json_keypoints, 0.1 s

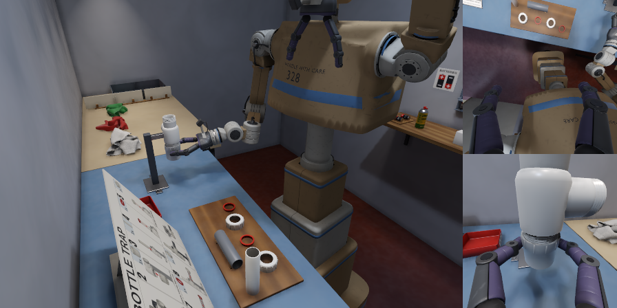R 458 -312 121, 89 -42 -19, -43 -90 0, 50, tips 0 -33 145, 0 34 146. L 254 126 471, 0 0 -100, 0 -100 0, 126, tips 0 75 146, 0 -74 147. Base. Camera 862 590 592, -53 -71 -46, -79 61 -3
{"right": {"points": [351.1, -261.6, 143.6, 472.6, -280.4, 121.4, 442.8, -343.5, 121.2], "thumb": [0.0, -32.7, 145.4], "index": [0.0, 33.7, 146.3]}, "left": {"points": [254.1, 126.2, 591.3, 253.8, 53.2, 471.3, 253.8, 199.3, 471.3], "thumb": [0.0, 74.5, 146.0], "index": [0.0, -74.0, 146.6]}, "base": [0.0, 0.0, 0.000]}

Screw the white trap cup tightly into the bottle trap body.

{"right": {"points": [350.8, -261.2, 149.0, 469.2, -286.9, 127.0, 445.6, -336.5, 126.7], "thumb": [0.0, -8.3, 137.7], "index": [0.0, -3.2, 133.3]}, "left": {"points": [254.1, 126.5, 591.2, 253.8, 53.5, 471.2, 253.8, 199.6, 471.2]}, "base": [0.0, 0.1, 0.000]}
